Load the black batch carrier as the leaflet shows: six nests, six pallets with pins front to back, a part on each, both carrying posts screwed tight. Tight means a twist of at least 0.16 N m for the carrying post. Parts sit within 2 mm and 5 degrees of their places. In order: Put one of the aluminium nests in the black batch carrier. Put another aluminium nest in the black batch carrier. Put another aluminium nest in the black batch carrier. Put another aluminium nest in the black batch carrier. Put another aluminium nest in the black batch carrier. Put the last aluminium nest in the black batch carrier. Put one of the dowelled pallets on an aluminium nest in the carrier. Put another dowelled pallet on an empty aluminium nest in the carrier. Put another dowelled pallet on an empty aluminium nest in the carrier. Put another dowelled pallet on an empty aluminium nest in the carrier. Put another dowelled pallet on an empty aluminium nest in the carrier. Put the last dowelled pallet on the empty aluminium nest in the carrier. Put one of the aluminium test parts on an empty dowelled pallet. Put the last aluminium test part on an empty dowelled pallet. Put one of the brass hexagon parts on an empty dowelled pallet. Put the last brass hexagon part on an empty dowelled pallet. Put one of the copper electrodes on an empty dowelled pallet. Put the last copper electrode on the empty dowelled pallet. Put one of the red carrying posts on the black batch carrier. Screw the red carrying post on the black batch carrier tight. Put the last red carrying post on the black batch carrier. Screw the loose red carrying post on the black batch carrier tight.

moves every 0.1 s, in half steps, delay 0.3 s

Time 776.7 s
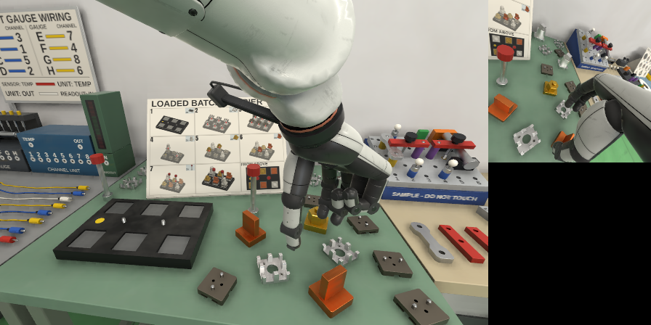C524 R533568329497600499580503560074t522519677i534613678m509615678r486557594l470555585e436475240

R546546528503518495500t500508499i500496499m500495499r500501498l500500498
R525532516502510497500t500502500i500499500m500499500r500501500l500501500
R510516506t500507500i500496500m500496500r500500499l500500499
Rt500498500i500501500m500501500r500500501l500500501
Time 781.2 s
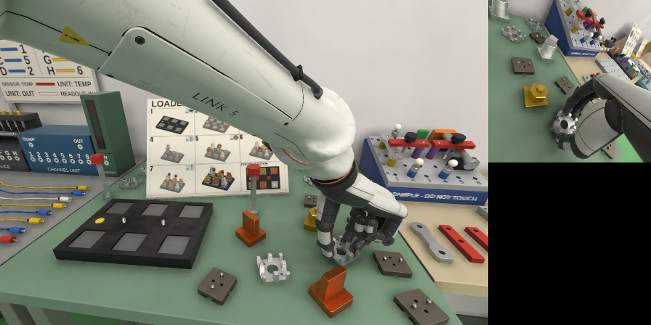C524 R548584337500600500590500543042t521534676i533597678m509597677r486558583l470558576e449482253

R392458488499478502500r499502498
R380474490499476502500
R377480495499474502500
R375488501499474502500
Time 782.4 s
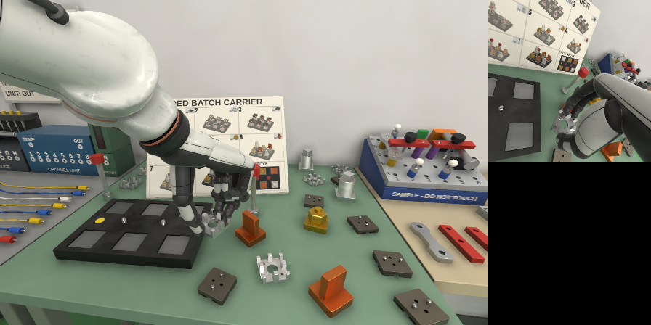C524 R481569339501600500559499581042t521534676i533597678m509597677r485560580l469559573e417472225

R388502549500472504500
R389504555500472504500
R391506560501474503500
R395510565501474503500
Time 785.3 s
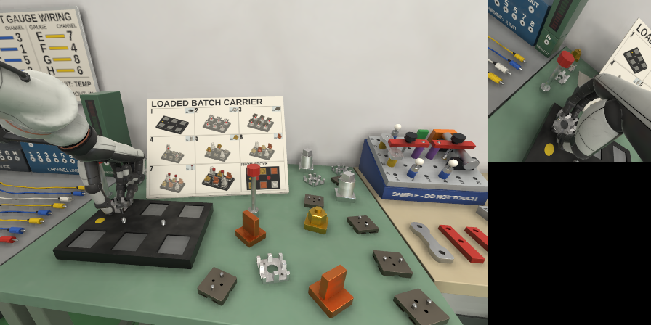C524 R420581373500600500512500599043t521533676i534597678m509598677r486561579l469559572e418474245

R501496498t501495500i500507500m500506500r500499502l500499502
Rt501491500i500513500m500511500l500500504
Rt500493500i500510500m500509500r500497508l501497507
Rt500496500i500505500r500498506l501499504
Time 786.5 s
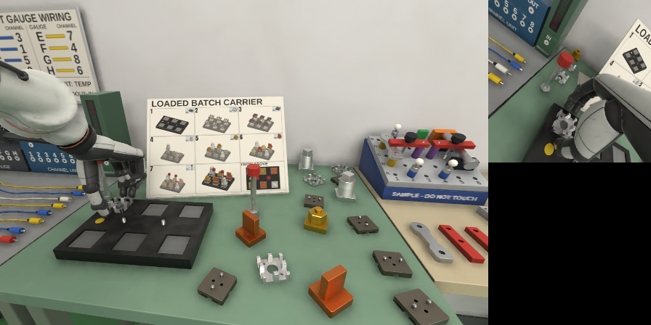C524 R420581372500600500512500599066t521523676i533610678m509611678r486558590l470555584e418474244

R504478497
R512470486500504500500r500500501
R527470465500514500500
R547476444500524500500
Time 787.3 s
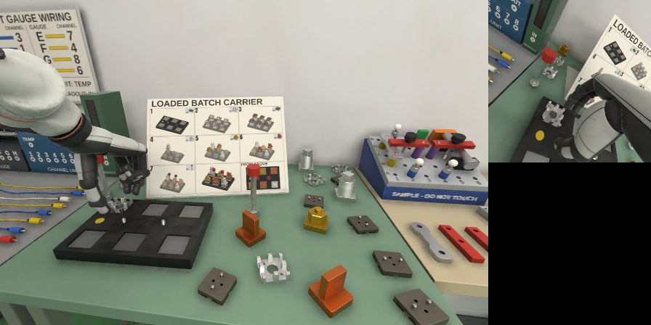C524 R429574362499600501528500596066t521523676i534610678m509611678r486557594l469555585e418472232

R594502431497542498500
R597500437497540498500
R601500442497540498500
R605500449497542498500
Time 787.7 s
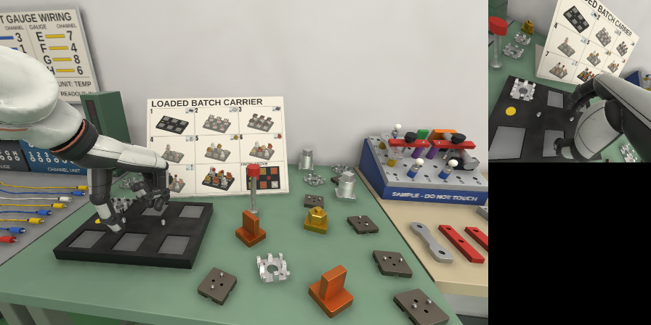C524 R448574346499600501555500583066t521523676i534610678m509611678r486557594l469555585e417472221

R607500457497542496500
R611502461497542496500
R611504466497540496500
R612506471497540496500
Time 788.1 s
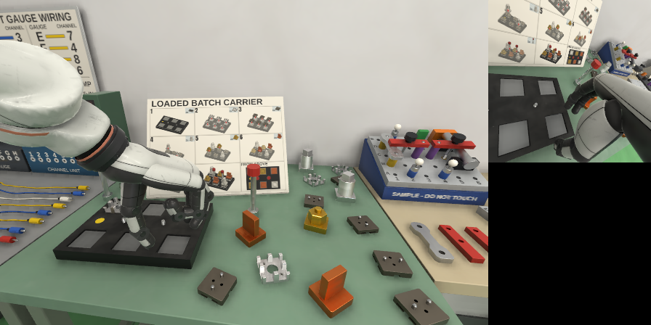C524 R468574336498600501576501565066t521523676i534610678m509611678r486557594l469555585e416472219

R615506479497540496500
R610510484497538496500
R602516490497534496500
R579520494497526496500
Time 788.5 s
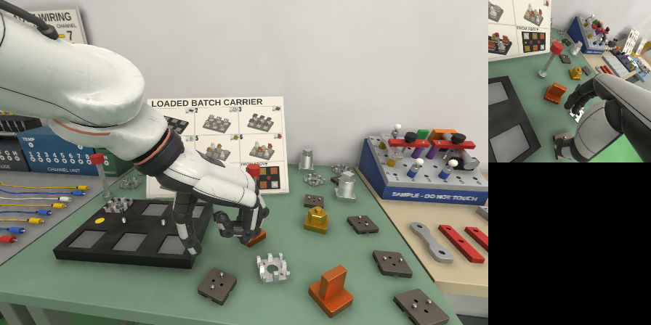C524 R495575329498600501593502536066t521523676i534610678m509611678r486557594l469555585e420472229

R548520497497516496500
R522514498500508496500
R508506498
R501502498
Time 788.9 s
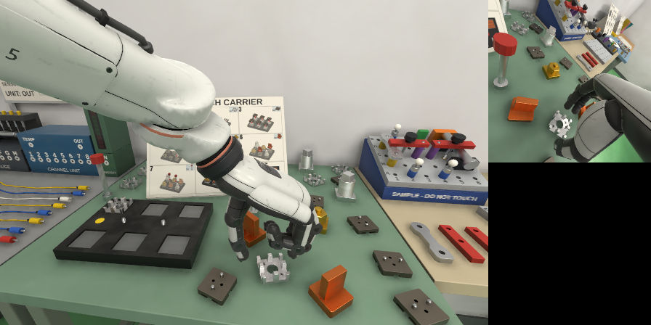C524 R512580328498600500598502517066t521523676i534610678m509611678r486557594l469555585e427474239

hold
hold
hold
hold
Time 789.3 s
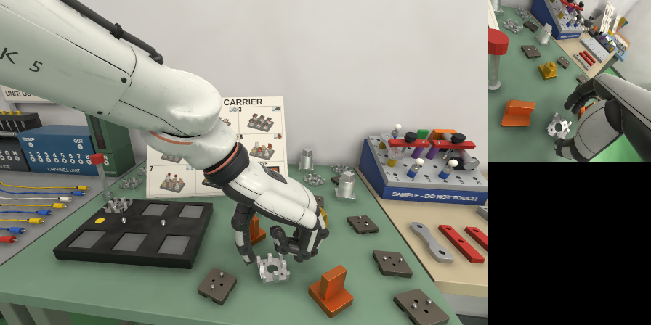C524 R513581328499600500599501516066t521523676i534610678m509611678r486557594l469555585e428474240

R498498499
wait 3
R498512499
R498524499500502500500
R500530500
R500526500
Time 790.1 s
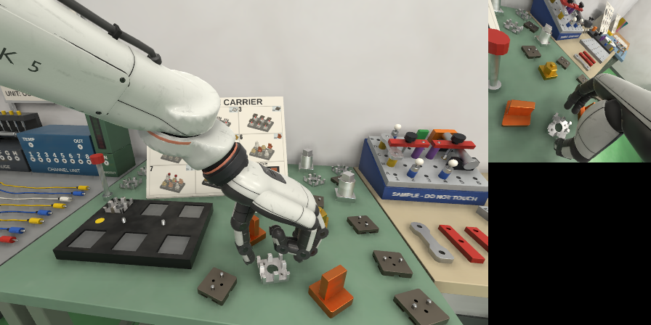C524 R513581328500600500599500516066t521523676i534610678m509611678r486557594l469555585e428474240

R499516497
R499504497
hold
hold
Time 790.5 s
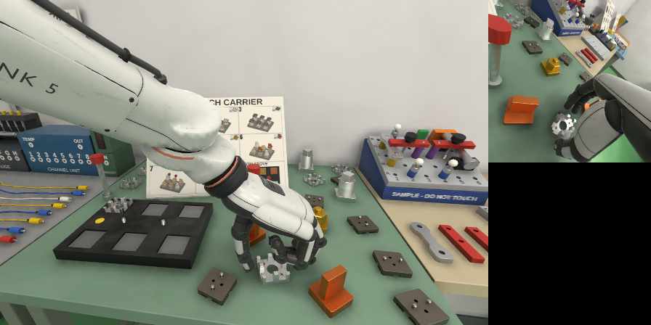C524 R513586328500600500599501515066t521523676i534610678m509611678r486557594l469555585e429474242

Rt500505500i500495500m500495500
hold
Ri500495500m500495500
Rt500504500i500494500m500495500
hold
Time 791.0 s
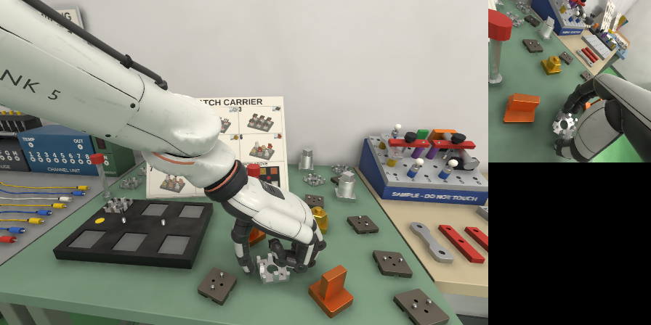C524 R513587328500600500599500515062t521525676i534607678m509608678r486557594l469555585e429474242

Rt500504500i500494500m500496500
Rt500504500i500494500m500496500
Rt500504500i500494500m500496500
Rt500499500i500499500m500496500
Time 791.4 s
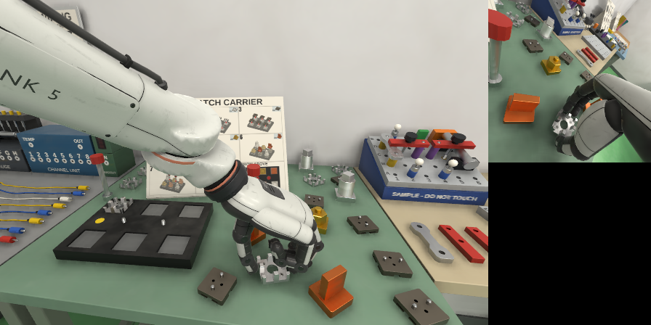C524 R513587328500600500599500515051t522529677i533601678m509602678r486557594l469555585e429474242

Rm500499500
Rt500507499i500495499m500498500r500500499l501500499
Rt501515497i499492498m500496498r500500496l501501496
Rt501520496i499490497m500493497
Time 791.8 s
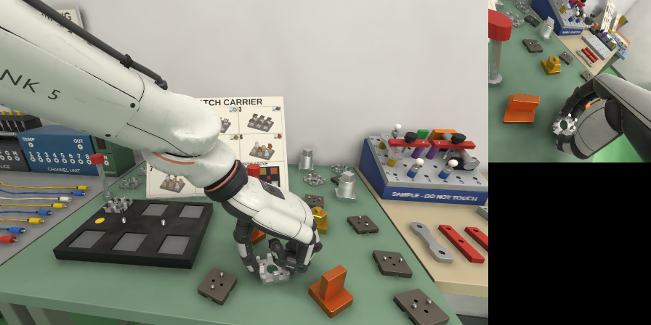C524 R513587328500600500599500515046t521531677i534597679m509599678r486557594l469555585e429474242

Rr500500496l501501496
Ri499490498m499493498r500500496l501501496
Rr500500496
Rr500501496l500501497
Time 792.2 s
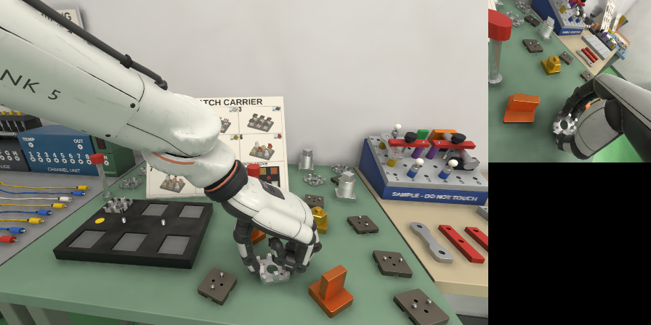C524 R513587328500600500599500515042t521533676i534595678m509597677r486557590l470556581e429474242

R500492500t502517497r500501496l500501497
R500478500
R491458504500496500500r499501496l500501497
R474440513500486500500
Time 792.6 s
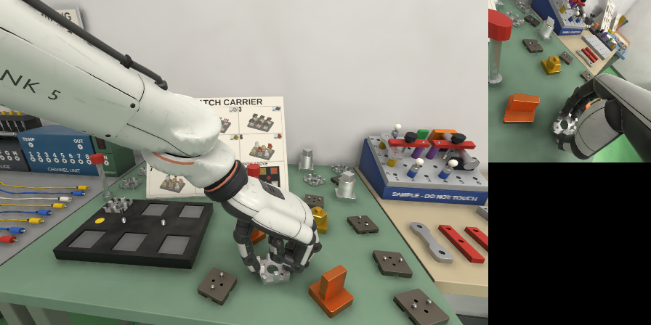C524 R513587328500600500599500515042t521533676i533595678m509597677r486557586l470557577e429474242

R453436526500476500500
R432446540499464502500r500502498l500501499
R417462550499456502500
R413476552502454501500
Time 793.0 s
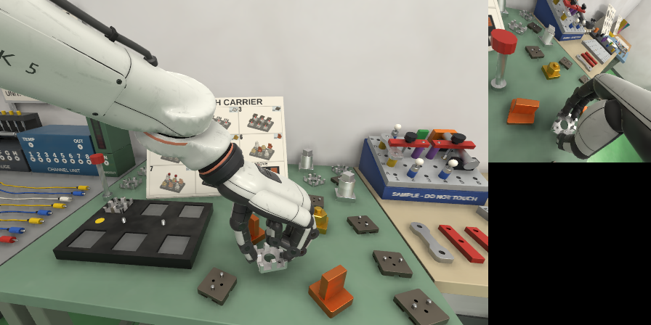C524 R509577330500600500598500522042t521533676i533595678m509597677r486558581l469559573e425473237

R412486551501452503500
R412492551501452503500
R412496554501454503500
R410498555503452504500
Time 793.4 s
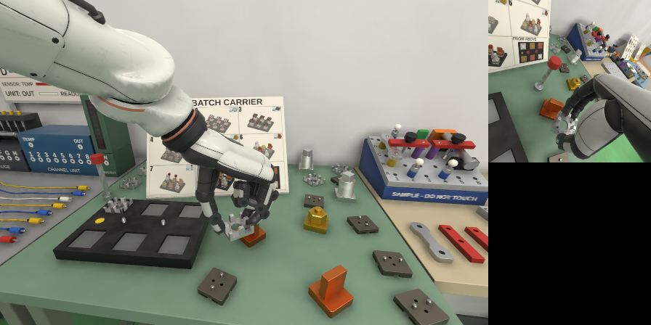C524 R491570341501600499585500552042t521533676i533595678m509597677r486560580l469560573e421472232

R411502553503452504500
R413504552503454504500
R411506553503452504500
R413510552503454504500
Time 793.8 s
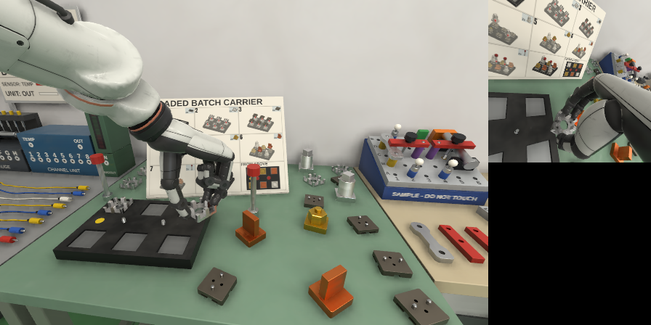C524 R472569353501600498561501579042t521533676i533595678m509597677r486560580l469560573e421472233

R417518550503456504500
R428528542503462504500
R448534531503472504500
R476532514
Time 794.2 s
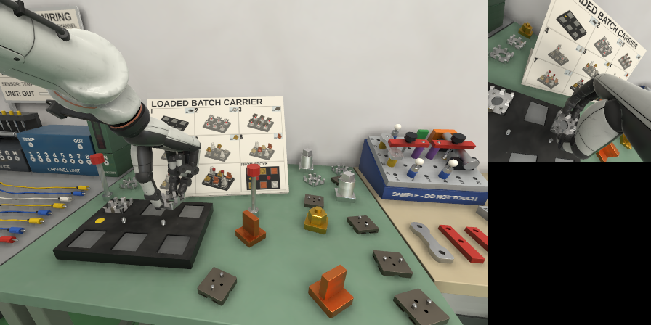C524 R455571364501600498534501594042t521533676i533595678m509597677r486560580l469560573e421473237

R495524502503496504500
hold
hold
hold
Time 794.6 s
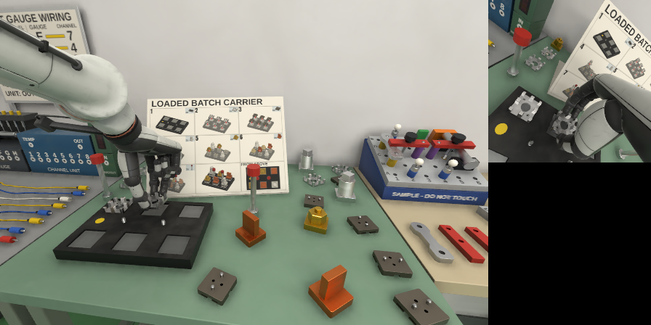C524 R443577371501600498514502599042t521533676i533595678m509597677r486560580l469560573e422474244

Rt503518496r499501499
hold
hold
hold
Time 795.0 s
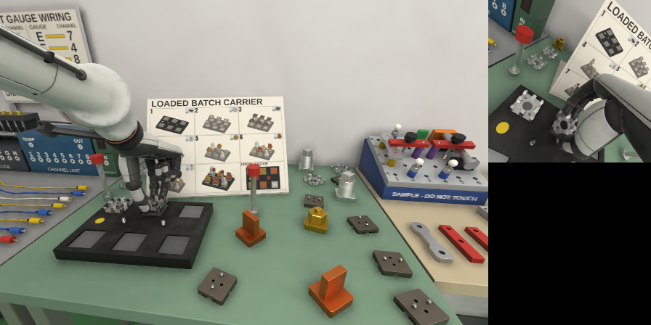C524 R443579371500600499513501599042t521533676i533595678m509597677r486560580l469560573e422474245

R502502497
R503504495500498500500
R502504497
R499504497
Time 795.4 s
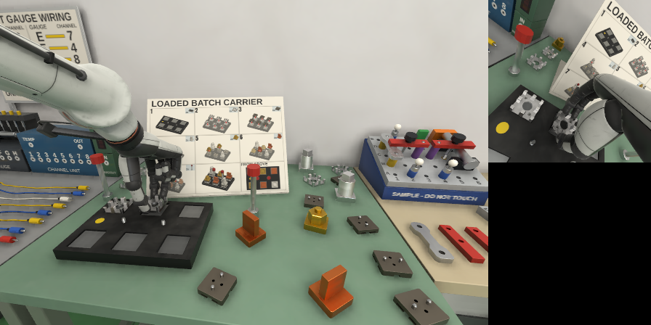C524 R443579371500600499513501599042t522533676i533595678m509597677r485561579l469560572e422474245

R499508497
R499510497
R501508498
hold
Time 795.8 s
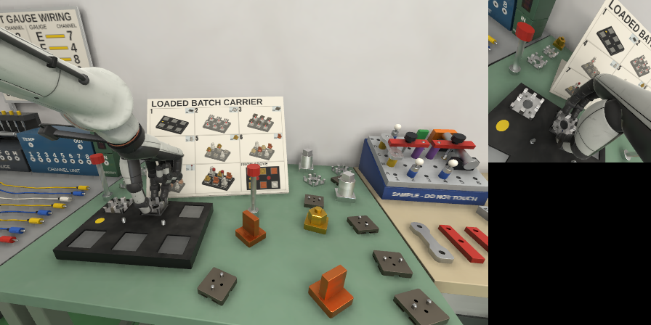C524 R443580370500600499512501599042t522533676i533595678m509597677r485561579l469560572e423474245

hold
R500502496t501509498i500495499m500497499
R500500496t500499500i500499500m500499500
R501498498i500501500m500501500
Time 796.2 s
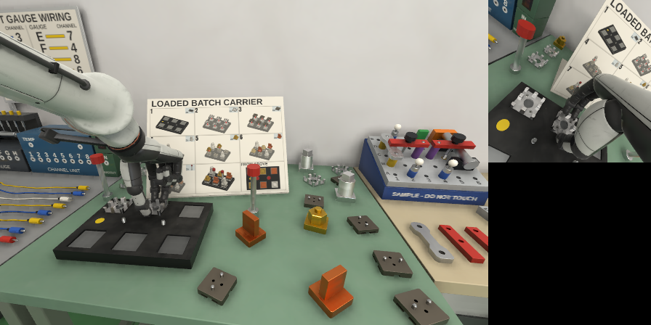C524 R443581370499600500512500599042t522533676i533595678m509597677r485561579l469560572e423474245

R501496498t500499500i500502500m500502500
Rt500499500i500502500m500502500
Rt500498500i500503500m500503500
Rt500491500i500511500m500509500r500500504l501497503
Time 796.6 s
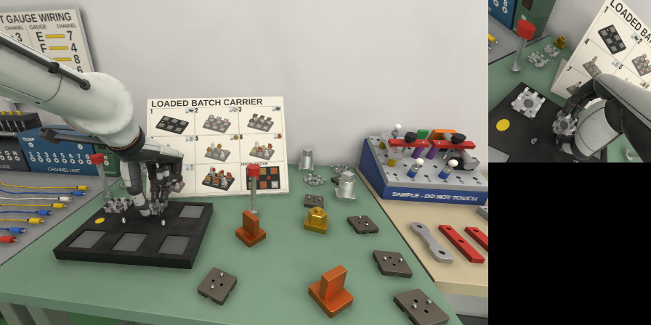C524 R443581370500600499512501599046t521531676i534598678m509599677r485561579l469560572e423474245

Rt500491500i500515499m500511500r500498505l500498504
Rt500494500i500510499m500507500r500497510l501497508
Rt500499500i500502500l501499505
R499496497r500500505
R499484497r500500503l501500502
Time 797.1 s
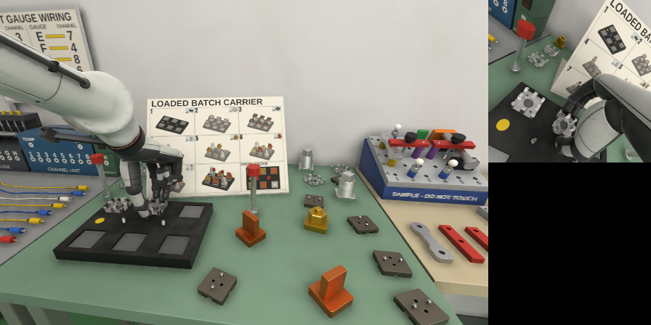C524 R443581370500600499512501599066t521523676i534610678m509609678r486559584l469557576e423474245

R504468493r500500503l500500502
R524460477500498500500l500500502
R547462457500496500500r500499502l500500502
R571466439500494500500
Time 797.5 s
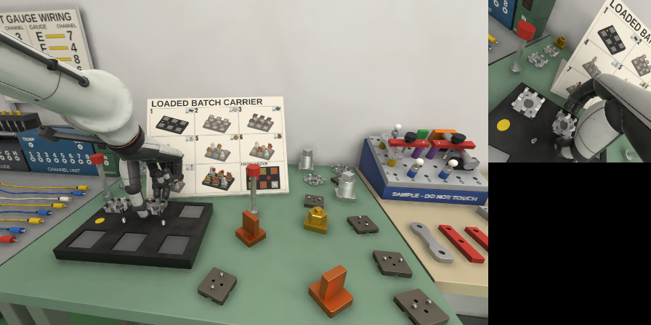C524 R443579370499600499512501599066t521523676i534610678m509610678r486558591l470556581e422474244

R587472427500492500500l501499502
R599476425500490500500
R606478429498490499500
R609478437497490501500
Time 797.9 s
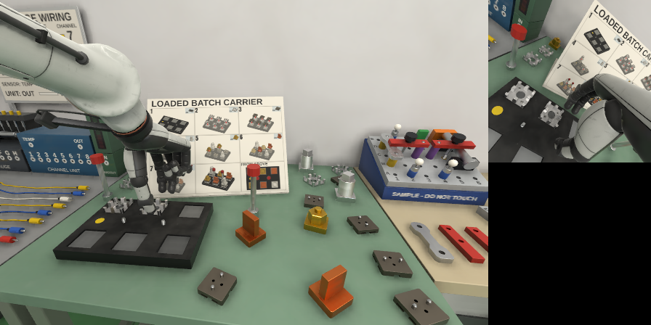C524 R453572362500600500509500600066t521523676i534610678m509610678r486557593l469556583e422473237

R612480439497490501500
R617482446497490501500
R619482452498490499500
R621484460497490498500
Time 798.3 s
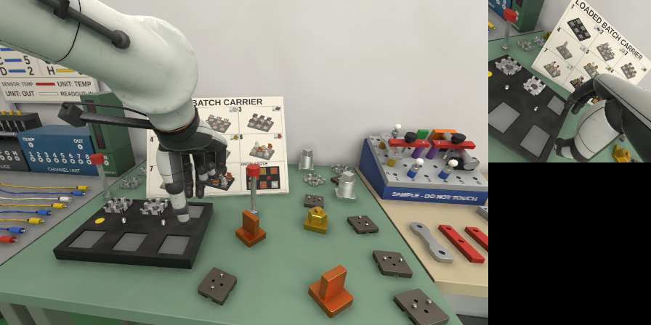C524 R475567347500600501502499600066t521523676i534610678m509610678r486557594l470555585e423472233

R624484466497490498500
R625484474498492499500
R625486481498492499500
R624488487498490499500
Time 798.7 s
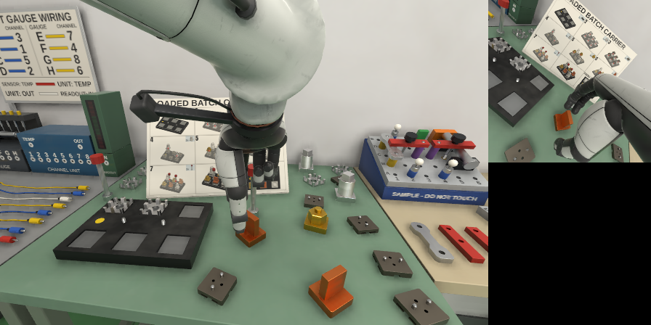C524 R500563337500600501493499600066t521523676i534610678m509610678r486557594l470555585e432474238

R625490494498490499500
R617494499500492500500
R604500503501494498500
R573508504499496497500
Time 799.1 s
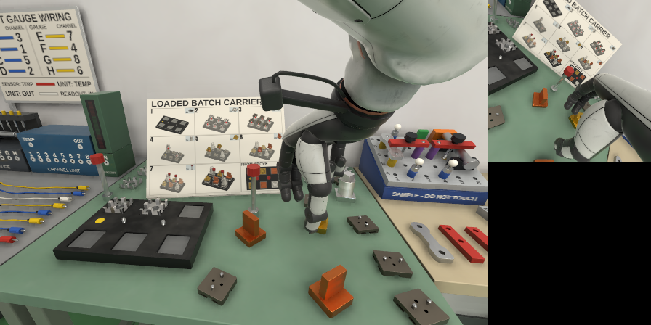C524 R531559333499600500485500599066t521523676i534610678m509610678r486557594l470555585e457485248

R543510506499498497500
R517508503
hold
hold
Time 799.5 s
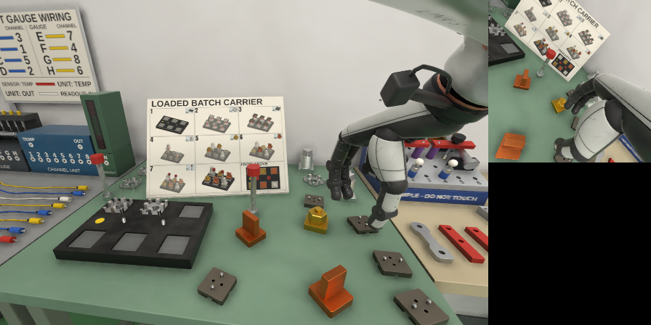C524 R550559333499600500480500598066t521523676i534610678m509610678r486557594l470555585e471495253

hold
hold
hold
R496496503
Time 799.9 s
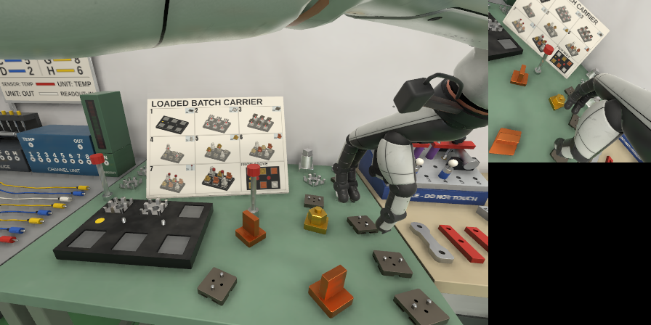C524 R553560334500600500480500598066t521523676i534610678m509610678r486557594l470555585e473497254

hold
hold
hold
B502498502
B509493509
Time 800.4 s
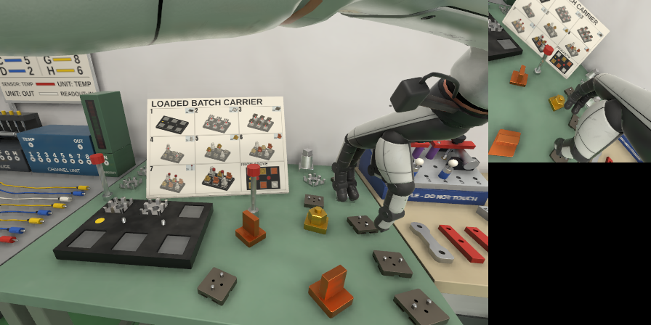C524 R552560334500600500480500598066t521523676i534610678m509610678r486557594l470555585e473497254

B518486518
R500500500 B527478526
B535472534
B542468540
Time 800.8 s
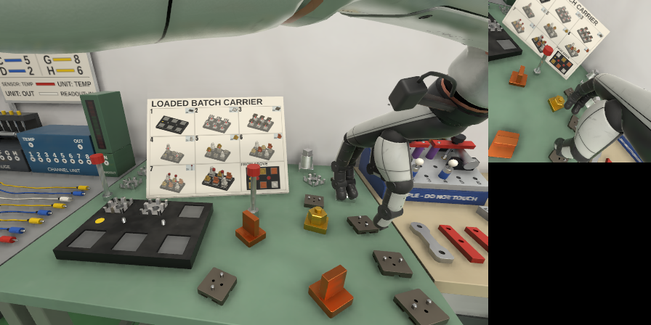C524 R553560338500600500479500598066t521523676i534610678m509610678r486557594l470555585e476497258

B547464546
B550462549
B552461550
B551462549
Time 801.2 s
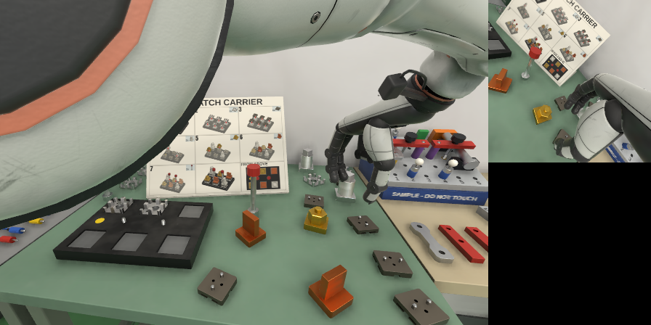C524 R557560361500600500468500595066t521523676i534610678m509610678r486557594l470555585e491497274

B547465546
B543468542
B536472535
B528477528
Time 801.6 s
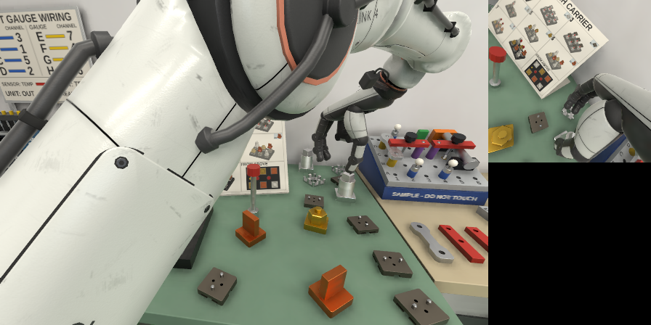C524 R559560389500600500456500590066t521523676i534610678m509610678r486557594l470555585e503497291

B518485518
B510493510
hold
hold
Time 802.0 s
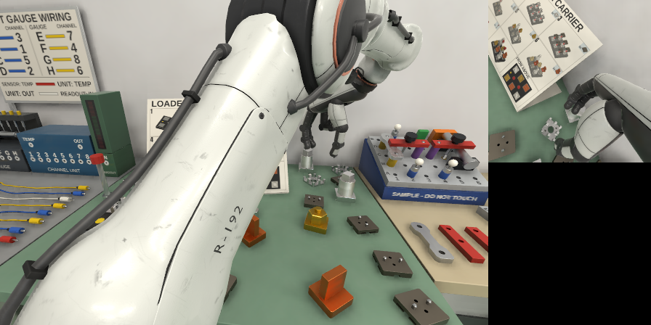C524 R558561414500600499445500584066t521523676i534610678m509610678r486557594l470555585e513497311

hold
hold
hold
hold
